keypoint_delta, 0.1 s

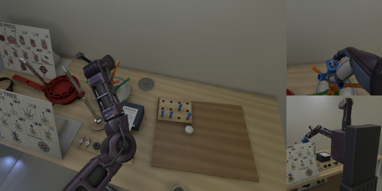R -216 510 528, -51 74 44, 65 0 76, 42, tips 11 12 104, 19 65 105, 6 67 105, -8 36 48, -18 35 44. Base. Camera 747, -4 83 56, 100 5 0

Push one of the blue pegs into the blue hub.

R500500500503500503498500496t501501500i501502500m500499500r500499503l501498505
